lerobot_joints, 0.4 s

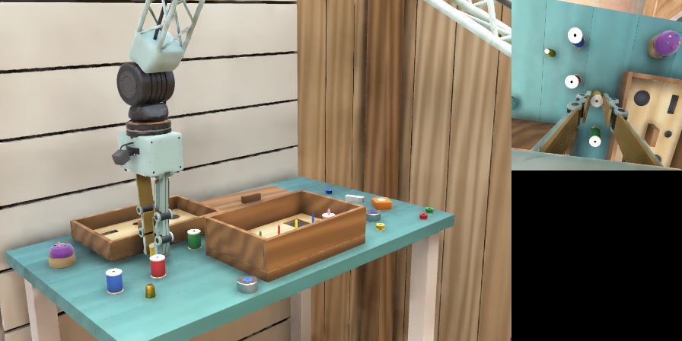R joints 41 53 94 0 34 -83, 664 -554 40, 0 0 -100, 67 -75 0, 29. Torso joints 178. Base. Camera 442 604 484, 1 -97 -24, -100 0 -2
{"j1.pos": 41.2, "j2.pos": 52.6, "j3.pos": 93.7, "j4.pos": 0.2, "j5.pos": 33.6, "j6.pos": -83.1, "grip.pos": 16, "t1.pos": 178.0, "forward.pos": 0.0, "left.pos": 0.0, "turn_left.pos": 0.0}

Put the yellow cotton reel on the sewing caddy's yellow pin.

{"j1.pos": 42.5, "j2.pos": 48.1, "j3.pos": 96.1, "j4.pos": 0.3, "j5.pos": 35.7, "j6.pos": -84.5, "grip.pos": 14, "t1.pos": 178.0, "forward.pos": 0.1, "left.pos": 0.0, "turn_left.pos": 0.0}
